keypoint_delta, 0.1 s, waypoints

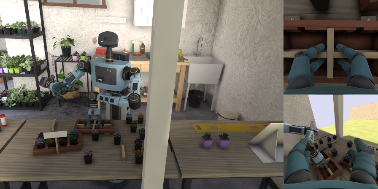R -501 590 1398, 86 7 -50, -50 12 -86, 112, tips 19 -66 131, 19 66 131, -19 66 131, -19 -66 131. L -312 857 1396, 3 95 -30, -100 1 -8, 27, tips 19 21 131, 19 -22 131, -19 -22 131, -19 22 131. Base. Camera 886, 2 39 92, 100 -5 0

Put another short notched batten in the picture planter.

R501500500499500499499500499 L500450500504500500496500500t500500500i500500500m500499500r500500500 B500500500
